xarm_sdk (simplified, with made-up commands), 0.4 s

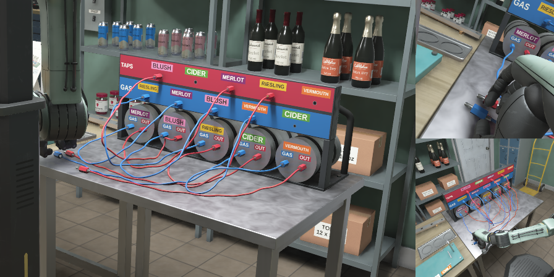R 390 324 21, 23 26 -94, 97 -8 21, 12, tips 22 34 129, 23 78 130, 8 52 90, -14 48 80. Base. Camera -859 -987 558, 82 51 -25, 54 -84 7
arm.set_servo_cartesian([389.6, 323.7, 20.6, 167.3, -15.6, 88.9])
arm.set_gripper_position(90)
arm.move_thumb(22.1, 34.1, 128.8)
arm.move_index(23.3, 78.5, 130.4)
arm.move_middle(8.0, 52.3, 89.9)
arm.move_ring(-13.6, 48.4, 80.0)
base.move(0.0, 0.0, 0.0)

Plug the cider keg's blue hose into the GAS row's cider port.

arm.set_servo_cartesian([401.9, 325.0, 3.2, 168.1, -16.3, 85.9])
arm.set_gripper_position(92)
arm.move_index(23.3, 78.5, 130.3)
arm.move_middle(7.9, 52.7, 89.6)
arm.move_ring(-13.7, 48.7, 79.8)
